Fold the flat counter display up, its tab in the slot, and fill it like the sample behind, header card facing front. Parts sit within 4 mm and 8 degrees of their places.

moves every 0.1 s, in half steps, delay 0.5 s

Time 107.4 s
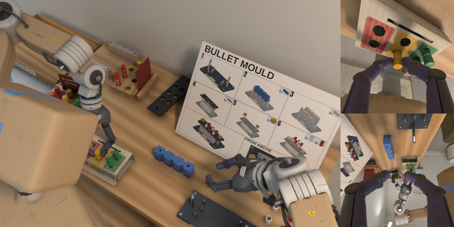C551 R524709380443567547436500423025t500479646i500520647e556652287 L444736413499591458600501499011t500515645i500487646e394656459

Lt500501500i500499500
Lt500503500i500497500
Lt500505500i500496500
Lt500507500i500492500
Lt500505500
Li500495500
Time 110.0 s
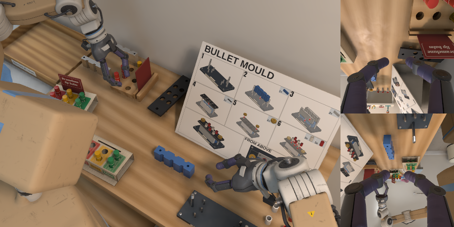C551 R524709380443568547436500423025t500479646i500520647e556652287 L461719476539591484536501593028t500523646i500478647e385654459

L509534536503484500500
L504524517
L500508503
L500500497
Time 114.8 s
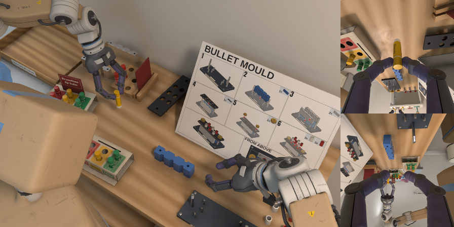C551 R524709380443567547436500423025t500479646i500520647e556652287 L454718448527592470576499564011t500515645i500487646e381650457

L488526449498534499500
L493520471498518499500
hold
hold
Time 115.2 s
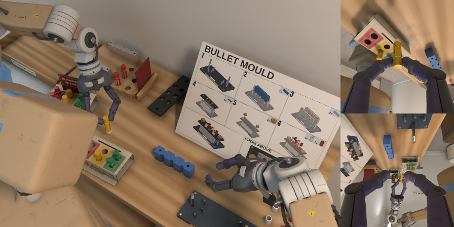C551 R524709380443567547436500423025t500479646i500520647e556652288 L449720429514592463594500534011t500515645i500487646e383649457

L498498499500500500500
hold
hold
hold
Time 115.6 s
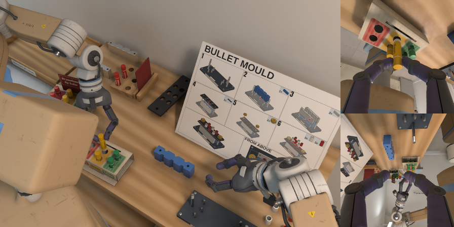C551 R524709380443567547436500423025t500479646i500520647e556652288 L447725419505591460599500512011t500515645i500487646e389650458

hold
L497498500
hold
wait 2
L500502497
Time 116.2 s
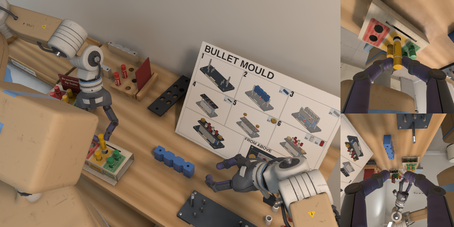C551 R524709380443567547436500423025t500479646i500520647e556652287 L447725419505591460599500512011t500515645i500487646e389651458

L498506496498500499500
L498506496
L497506497
L498508499
L498514499
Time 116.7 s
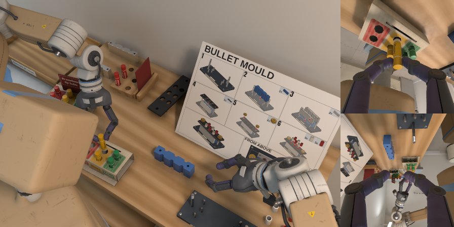C551 R524709380443567547436500423025t500479646i500520647e556652287 L447725419505591460599500512011t500515645i500487646e389651458

L498522499
L498526499
L498526499e509508502
L497522497
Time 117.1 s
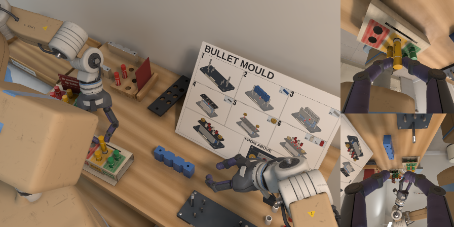C551 R524709380443567547436500423025t500479646i500520647e556652287 L447727419506591459599500512011t500515645i500487646e389652458

L497516497
L498508499
L498502499
L498500499
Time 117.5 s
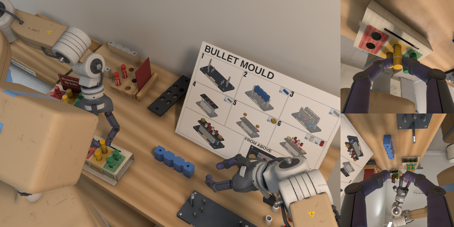C551 R524709380443567547436500423025t500479646i500520647e556652287 L447733419505591459599500512011t500515645i500487646e390655459

hold
hold
hold
Lt500494498i500508498
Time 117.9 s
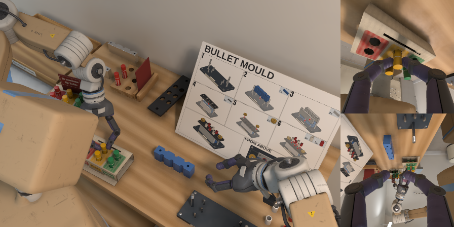C551 R524709380443567547436500423025t500479646i500520647e556652287 L447736419505591459599500512011t500515645i500487646e391656459

Lt500499500i500501500
Lt500502500i500498500
Lt500504500i500497500
Lt500507500i500493500
Lt500507500i500492500
Lt500504500i500494500
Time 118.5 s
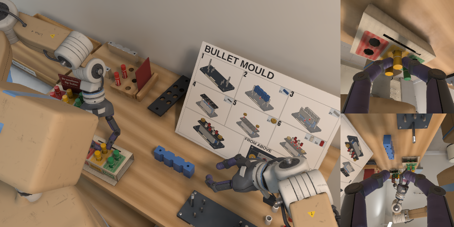C551 R524709380443567547436500423025t500479646i500520647e556652287 L447736419506591459599499512012t500515646i500487647e391656459

Lt500501500
L497490500
L499472504500498500500
L499462514500488500500
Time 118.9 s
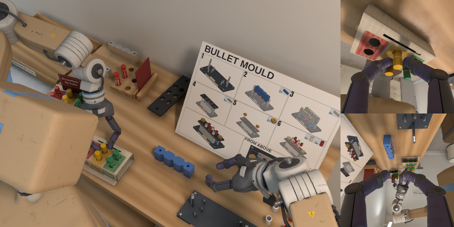C551 R524709380443567547436500423025t500479646i500520647e556652287 L447736419506591459599500512022t500520646i500483647e391656459

L497468532500468500500
L497478552500452500500
L499482574500444500500
L500484588500444500500
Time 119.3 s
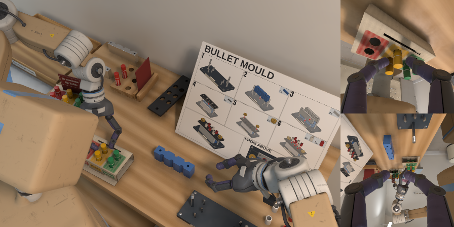C551 R524709380443567547436500423025t500479646i500520647e556652287 L447735419506591459599500512028t500523646i500478647e391656459

L502486595500448500500
L501488597502452501500
L501490597502452501500
L502492595502454501500e496498499
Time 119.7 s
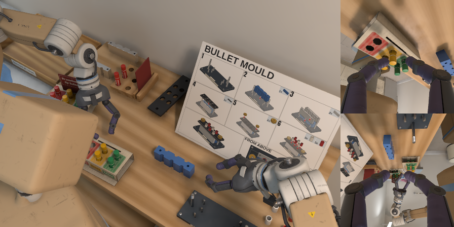C551 R524709379443567547436500423025t500479646i500520647e556652287 L447729428516591462592499538028t500523646i500478647e382655459

L502494595502454501500e503496500
L503494598503452500500e507498501
L502496595503450500500
L503498591502446501500
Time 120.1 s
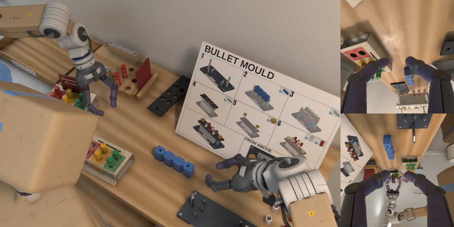C551 R524709380443567547436500423025t500479646i500520647e556652287 L448727450530591470571500571028t500523646i500478647e374657459

L503502575502448501500
L503504562503452500500
L501506542503464500500
L501506524502480501500
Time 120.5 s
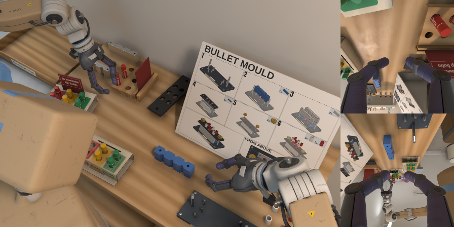C551 R524709380443568547436500423025t500479646i500520647e556652287 L449726472538591483541500591028t500523646i500478647e373657459

L501502508502492501500
hold
hold
L500498497501500498500
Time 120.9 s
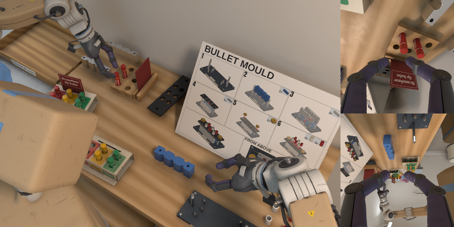C551 R524709380443568547436500423025t500479646i500520647e556652287 L450727488541591497506501600028t500523646i500478647e375658459

hold
L500504497
L500518497
L501530496
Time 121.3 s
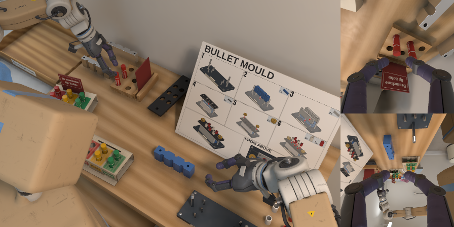C551 R524709380443568547436500423025t500479646i500520647e556652287 L450728490540591500499500600028t500523646i500478647e376659460

L500532497
L500524497
L498510499
hold
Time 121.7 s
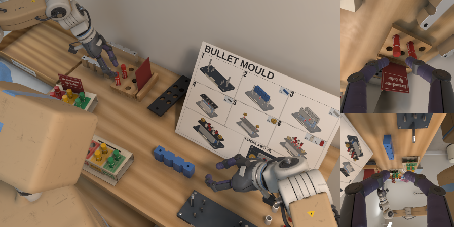C551 R524709380443568547436500423025t500479646i500520647e556652287 L450730490541591500499500600028t500523646i500478647e375660460

hold
L500498497
hold
Lt500496500i500505500
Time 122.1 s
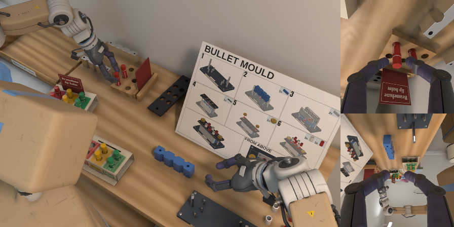C551 R524709380443568547436500423025t500479646i500520647e556652287 L450736490541591500499500600028t500523646i500478647e375663460

L498496496
Lt500496500i500505500
Lt500496500i500505500
Lt500496500i500505500
Lt500496500i500505500
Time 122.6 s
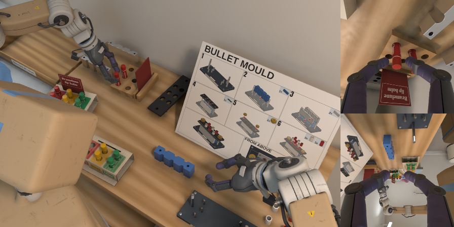C551 R524709380443568547436500423025t500479646i500520647e556652287 L450736490541591500499500600028t500523646i500478647e375663460

Lt500496500i500506500
Lt500499499i500504498
Lt500495498i500509496
Lt500491496i500514493
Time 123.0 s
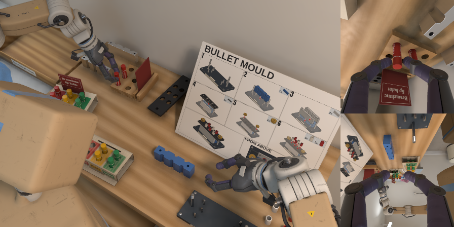C551 R524709380443568547436500423025t500479646i500520647e556652287 L450736490541591500499500600016t500517646i500485647e375663460

L500488497t500490496
L500466497t500490496
L498450490500506500500i500513495
L494456479500520500500
L490466461500538500500
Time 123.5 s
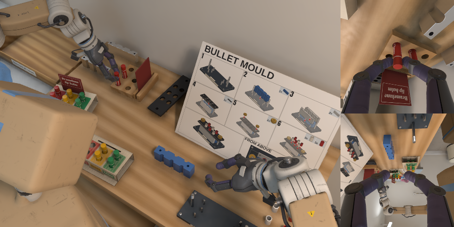C551 R524709380443568547436500423025t500479646i500520647e556652287 L450736490541591500499500600013t500516646i500487647e375663460

L485476439499552502500e499478494
L479482418499560502500
L477484401500564500500
L477488396500560500500
